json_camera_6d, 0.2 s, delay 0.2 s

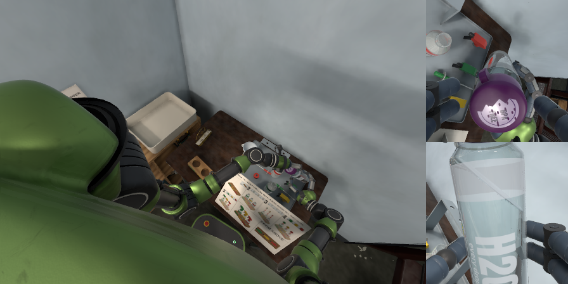R 457 174 841, -3 -86 50, 71 -37 -59, 49, tips 0 -33 145, 12 32 146, -12 32 146. L 378 130 776, 69 32 64, 70 -7 -71, 71, tips 0 44 145, 12 -43 146, -12 -44 147. Base. Camera 1043, 0 -52 -86
{"right": {"position": [0.457, 0.174, 0.841], "rotation": [-0.699, -0.341, -0.629, 0.715, -0.373, -0.592], "gripper": 0.049, "thumb": [0.000, -0.033, 0.145], "index": [0.012, 0.032, 0.146], "middle": [-0.012, 0.032, 0.146]}, "left": {"position": [0.378, 0.130, 0.776], "rotation": [0.188, -0.944, 0.272, 0.696, -0.067, -0.715], "gripper": 0.071, "thumb": [0.000, 0.044, 0.145], "index": [0.012, -0.043, 0.146], "middle": [-0.012, -0.044, 0.147]}, "base": [0.000, 0.000, 0.000]}

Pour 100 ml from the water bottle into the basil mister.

{"right": {"position": [0.457, 0.174, 0.840], "rotation": [-0.700, -0.340, -0.628, 0.714, -0.373, -0.593], "gripper": 0.034, "thumb": [0.000, -0.006, 0.137], "index": [0.012, 0.010, 0.140], "middle": [-0.012, 0.009, 0.140]}, "left": {"position": [0.378, 0.131, 0.775], "rotation": [0.702, -0.514, -0.493, 0.154, 0.785, -0.600], "gripper": 0.071, "thumb": [0.000, 0.045, 0.145], "index": [0.012, -0.043, 0.146], "middle": [-0.012, -0.044, 0.146]}, "base": [0.000, 0.000, 0.000]}
